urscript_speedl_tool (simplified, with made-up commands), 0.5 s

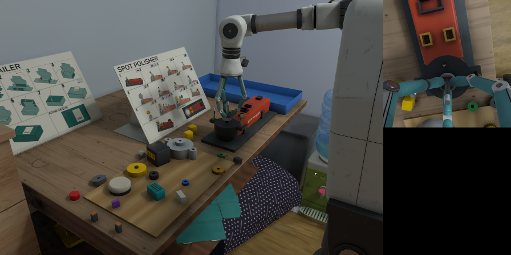R 127 441 1022, -1 100 0, 25 1 -97, 11, tips 0 -12 199, 11 6 198, -10 7 198. Base. Camera 1297, 0 44 90, 100 0 0

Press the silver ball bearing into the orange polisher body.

speedl(in_tool([0.001, 0.001, 0.034, 0.00, 0.00, 0.00]), a=5)
rq_move(255)
set_thumb([0.000, 0.027, -0.010])
set_index([-0.030, -0.017, -0.014])
set_middle([0.032, -0.018, -0.013])
set_base([0.000, 0.000, 0.000])
